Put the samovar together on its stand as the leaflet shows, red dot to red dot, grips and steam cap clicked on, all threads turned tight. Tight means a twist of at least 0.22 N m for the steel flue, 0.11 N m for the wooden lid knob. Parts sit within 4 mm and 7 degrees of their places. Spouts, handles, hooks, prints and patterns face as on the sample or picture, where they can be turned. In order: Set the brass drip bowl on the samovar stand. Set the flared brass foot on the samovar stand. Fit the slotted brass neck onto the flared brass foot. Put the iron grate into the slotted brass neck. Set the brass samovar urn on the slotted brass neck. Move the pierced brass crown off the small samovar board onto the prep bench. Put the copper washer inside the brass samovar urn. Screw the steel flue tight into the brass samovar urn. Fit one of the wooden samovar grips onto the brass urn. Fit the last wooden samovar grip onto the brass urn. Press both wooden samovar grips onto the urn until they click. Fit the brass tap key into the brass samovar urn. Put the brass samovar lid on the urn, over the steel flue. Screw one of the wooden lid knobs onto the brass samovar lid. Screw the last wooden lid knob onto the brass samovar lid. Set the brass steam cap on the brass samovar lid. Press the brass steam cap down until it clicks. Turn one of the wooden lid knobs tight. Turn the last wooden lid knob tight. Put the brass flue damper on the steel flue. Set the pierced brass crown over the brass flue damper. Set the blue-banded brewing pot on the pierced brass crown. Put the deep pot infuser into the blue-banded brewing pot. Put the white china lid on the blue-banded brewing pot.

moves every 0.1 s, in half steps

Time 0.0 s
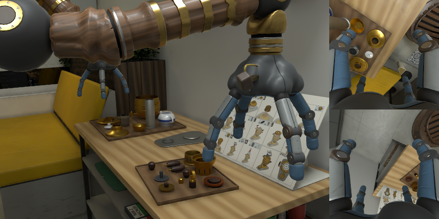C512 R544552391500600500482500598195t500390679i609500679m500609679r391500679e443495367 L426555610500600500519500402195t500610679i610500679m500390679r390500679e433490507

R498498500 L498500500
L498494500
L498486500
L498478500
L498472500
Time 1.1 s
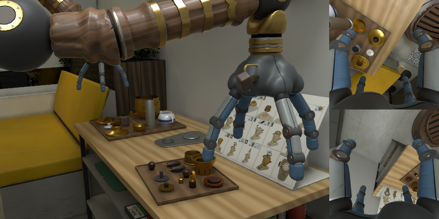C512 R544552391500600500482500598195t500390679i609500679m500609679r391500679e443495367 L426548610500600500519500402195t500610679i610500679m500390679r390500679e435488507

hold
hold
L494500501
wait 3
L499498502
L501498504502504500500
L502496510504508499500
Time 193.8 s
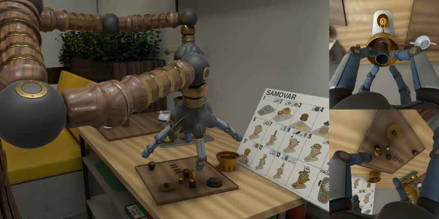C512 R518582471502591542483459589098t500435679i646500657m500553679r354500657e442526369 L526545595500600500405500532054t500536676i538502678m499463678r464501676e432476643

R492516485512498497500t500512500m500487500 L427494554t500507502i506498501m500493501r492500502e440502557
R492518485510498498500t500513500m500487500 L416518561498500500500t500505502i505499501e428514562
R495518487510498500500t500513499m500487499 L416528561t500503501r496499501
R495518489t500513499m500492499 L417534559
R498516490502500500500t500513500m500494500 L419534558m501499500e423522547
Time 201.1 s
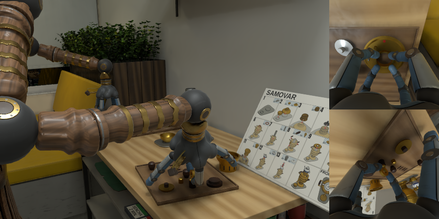C512 R517599467502586551481450584023t500479678i631500669m500522678r369500668e431532369 L418601676500600500406500534042t500530676i532501677m500468676r467501677e318499670

R498496500500496500500i493500504r508500504
R500488500500472500500i493500504r508500504
R504480499500450500500i494500503r507500504
R509484504500462500500i495500503
R512494507i496500502r504500503
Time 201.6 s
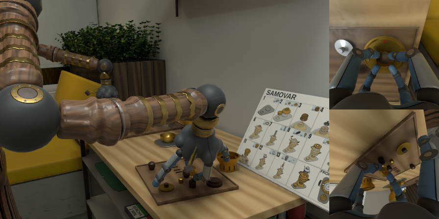C512 R518596467490586550461450578023t500479678i622500675m500522678r379500674e442527370 L418601676500600500406500534042t500530676i532501677m500468676r467501677e318499670

R510500506i496500501r505500502
R508502508
R508502508i497500501
R508504508
R508506508
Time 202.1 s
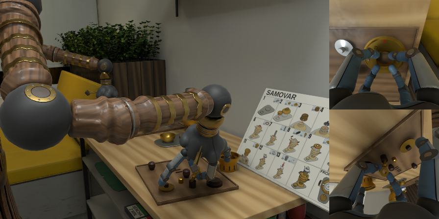C512 R521597469489586550460450577023t500479678i616500677m500522678r385500677e445528372 L418601676500600500406500534042t500530676i532501677m500468676r467501677e318499670

R506508509
R504508509
R504506509
R507490511
R508472517501502498500
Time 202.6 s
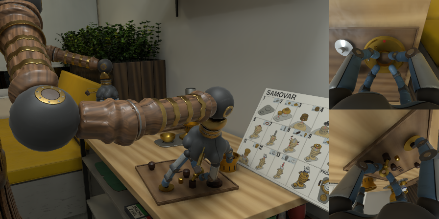C512 R523598472489586550460450577023t500479678i615500677m500522678r385500677e448528374 L418601676500600500406500534042t500530676i532501677m500468676r467501677e318499670

R500466535501504494500e513494501
R493464557502506491500e514500507
R485468577504508489500e510512514
R480470591503512487500
R477472596505514485500
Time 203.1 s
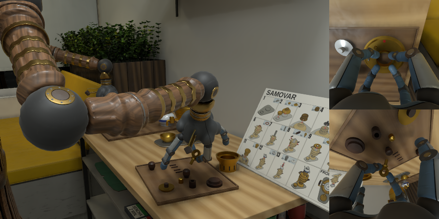C512 R522589490500586552461452579023t500479678i615500677m500522678r385500677e451530376 L418601676500600500406500534042t500530676i532501677m500468676r467501677e318499670

R477474596506514482500
R477474596506514482500
R476474598506514482500
R476474598508514482500
R476474596510516481500
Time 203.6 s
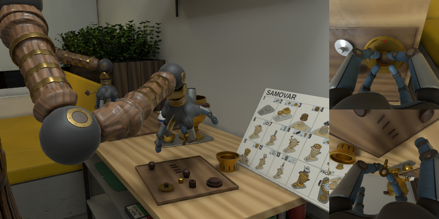C512 R517583514519582554464455581023t500479678i615500677m500522678r385500677e453542388 L418601676500600500406500534042t500530676i532501677m500468676r467501677e318499670

R477474594510516481500
R477474596508514480500
R477476596509514479500e493566590
R476476596510514481500e484568596
R477476596510514481500
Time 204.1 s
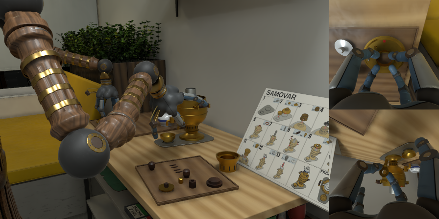C512 R512575542541572556467454582023t500479678i615500677m500522678r385500677e452559411 L418601676500600500406500534042t500530676i532501677m500468676r467501677e318499670

R477476596510514483500
R477478596510512483500
R479478593508510484500
R481480585507508486500t500509495m501490495
R483486574508506490500
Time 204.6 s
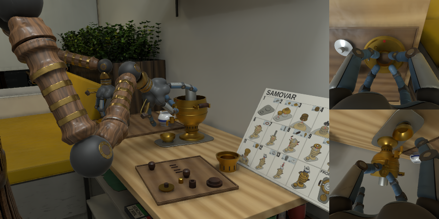C512 R507568571558559556470451582023t500479678i615500677m500522678r385500677e449571439 L418601676500600500406500534042t500530676i532501677m500468676r467501677e318499670

R487496559506504492500
R490506544505504495500e480514546
R494514526e481510525
R496520509
hold
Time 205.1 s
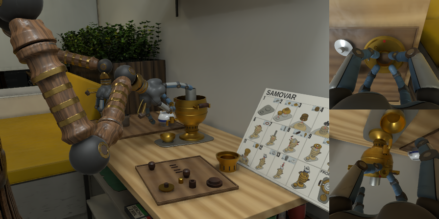C512 R505569582562555556470450581023t500480678i615500677m501522678r385500677e444574449 L418601676500600500406500534042t500530676i532501677m500468676r467501677e318499670

R501504496
hold
hold
hold
R497504497499500488500t500508496m499490495
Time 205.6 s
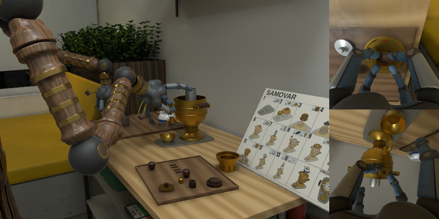C512 R505570582562555557470450581023t500480678i615500677m501522678r385500677e444574448 L418601676500600500406500534042t500530676i532501677m501468676r467501677e318499670

R497510497497500480500
R497512497498500484500
R497512497500500490500
R499512496
R500510498
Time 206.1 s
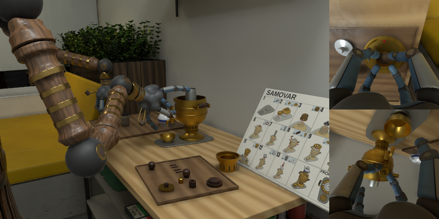C512 R505574582568547556464455582023t500480678i615500677m500522678r385500677e443574444 L418601676500600500406500534042t500530676i532501677m501468676r467501677e318499670

R500506498
hold
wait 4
R499498496
hold
hold
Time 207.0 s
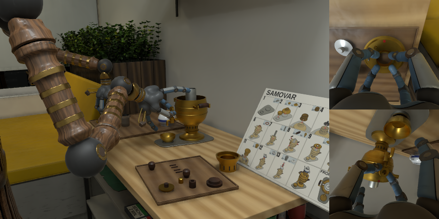C512 R505574581568547556464455582023t500480678i615500677m500522678r385500677e443574444 L418601676500600500406500534042t500530676i532501677m501468676r467501677e318499670

hold
R500506498t500511494m500485493r499500500 L499488496
R500512498t500512494m500484492 L499468496
R499512496 L505444495e502468510
R497508497t500509495m500488494 L513426487e509460512
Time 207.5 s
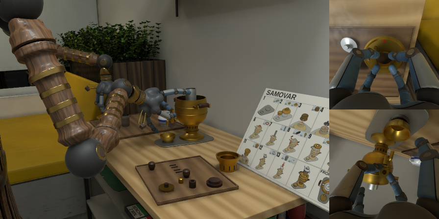C512 R505576582568548556464455582022t500480678i615500677m500522678r384500676e443574443 L418594676500600500406500534042t500530676i532501677m500468676r467501677e318496671

Rt500503498m500496498 L527418477e522460515
R500498498t500499500m500501500 L542416468
R500498498t500499500m500501500 L554424458
Rt500498500m500502500 L565434452500498500500
Rt500498500m500502500 L570446447
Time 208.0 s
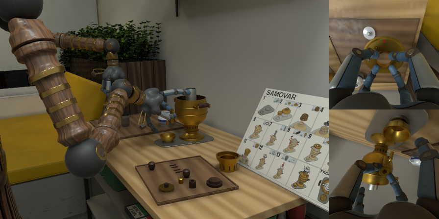C512 R505577582568548556464455582027t500477678i615500677m500524678r384500677e443574443 L433572665500600500406500533042t500530676i532501677m500468676r467501677e328487675

R499494496t500494500i507500497m500505500r493500497 L573454442e582484516
R497482497i517500491r482500490 L576460441e587486512
R497466497t500495500i520500488r480500488 L576462441e588492508
R499448496i516500489r482500488 L576464441e591494503
R500438492t500499501i514500489m500501501r488500491 L576464441e595488500
